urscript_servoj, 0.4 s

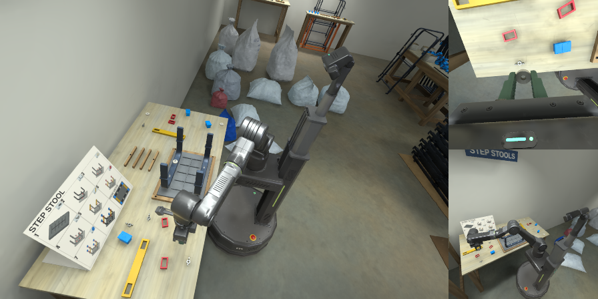R joints -70 56 41 0 82 70, 352 620 193, 0 0 -100, 0 -100 0, 26. Torso joints 410. Base. Camera 282 1011 1047, -2 -73 -68, -98 -13 16
servoj([-1.2244, 0.9743, 0.7229, 0.0000, 1.4389, 1.2279])
rq_move(195)
set_torso([0.410])
set_base([0.000, 0.000, 0.0000])

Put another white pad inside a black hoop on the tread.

servoj([-1.1672, 0.7240, 1.0440, -0.0007, 1.3745, 1.1706])
rq_move(255)
set_base([0.000, 0.000, 0.0001])
